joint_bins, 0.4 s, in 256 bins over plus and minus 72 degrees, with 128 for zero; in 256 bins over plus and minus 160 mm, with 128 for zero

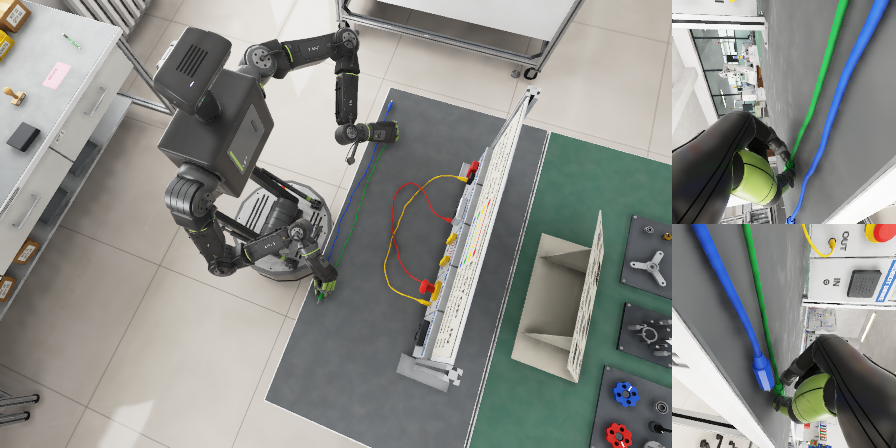R joints 3 20 -29 119 -43 -93 10, 412 -299 10, 4 -77 -63, 99 -4 11, 1, tips 10 35 125, 15 59 127, 6 43 74, -10 40 66, -21 39 59. L joints 57 53 -95 118 -1 -102 58, 435 345 12, 8 77 -64, -99 1 -11, 0, tips 14 -37 122, 18 -58 124, 6 -45 63, -10 -41 57, -22 -41 51. Torso joints 440. Base. Camera 604 -412 1290, -17 26 -95, 93 36 -7

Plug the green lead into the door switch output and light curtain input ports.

129 127 128 129 128 127 126 0 130 147 120 132 108 118 128 128 125 128 128 125 129 128 125 129 128 129 129 129 128 127 0 128 131 130 128 126 130 128 128 128 128 126 126 128 127 127 128 128 128 128
